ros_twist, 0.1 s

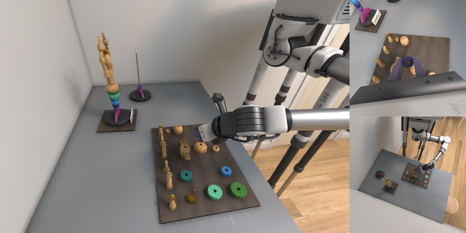R 596 45 102, 9 -70 -71, -99 -12 0, 28. Base. Camera 867 400 495, -35 -72 -60, -91 42 3

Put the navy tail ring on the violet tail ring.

twist: {linear: {x: 0.001, y: -0.222, z: 0.080}, angular: {x: 0.01, y: 0.02, z: -0.18}}
gripper: {position: 0.022}
cmd_vel: {linear: {x: 0.000, y: 0.000}, angular: {z: 0.00}}
